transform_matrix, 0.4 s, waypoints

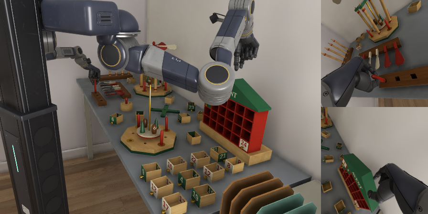R 483 -450 373, 0 0 -100, 100 0 0, 22, tips 15 21 124, 15 73 126, 7 43 74, -10 40 66, -21 39 59. L 593 510 95, 0 1 -100, -99 16 0, 1, tips 15 -35 124, 16 -57 125, 7 -44 68, -10 -40 61, -21 -39 55. Base. Camera -473 -745 568, 77 52 -37, 57 -82 4
right matrix: -0.001 1.000 0.001 0.483 1.000 0.001 -0.001 -0.450 -0.001 0.001 -1.000 0.373; gripper: 0.022; thumb: 0.015 0.021 0.124; index: 0.015 0.073 0.126; middle: 0.007 0.043 0.074; ring: -0.010 0.040 0.066; little: -0.021 0.039 0.059
left matrix: -0.157 -0.988 0.001 0.593 -0.988 0.157 0.009 0.510 -0.009 0.001 -1.000 0.095; gripper: 0.001; thumb: 0.015 -0.035 0.124; index: 0.016 -0.057 0.125; middle: 0.007 -0.044 0.068; ring: -0.010 -0.040 0.061; little: -0.021 -0.039 0.055
base: 0.000 0.000 0.000

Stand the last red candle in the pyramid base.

right matrix: -0.004 1.000 0.002 0.483 1.000 0.004 -0.003 -0.449 -0.003 0.002 -1.000 0.373; index: 0.016 0.073 0.125; ring: -0.010 0.040 0.065
left matrix: -0.149 -0.989 -0.005 0.593 -0.989 0.149 0.002 0.510 -0.001 0.006 -1.000 0.106; gripper: 0.000; thumb: 0.017 -0.053 0.118; index: 0.019 -0.040 0.118; middle: 0.007 -0.044 0.064; ring: -0.010 -0.041 0.057; little: -0.021 -0.041 0.052
